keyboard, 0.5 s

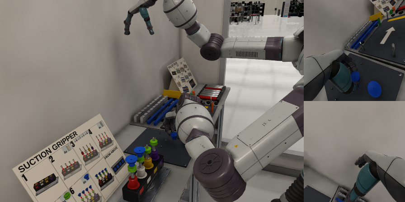R -70 88 1226, 0 100 0, -91 0 42, 119, tips 21 -14 152, 30 130 154, 6 130 155. L 97 605 1075, -2 100 3, 59 4 -81, 37, tips 22 -29 153, 33 -86 155, 9 -86 154. Base. Camera 670, -1 36 93, 100 4 0

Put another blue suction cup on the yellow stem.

L> a37 r64 s79 q8 x16 thumb 0 -4 0 index 0 3 -1 middle 0 2 0
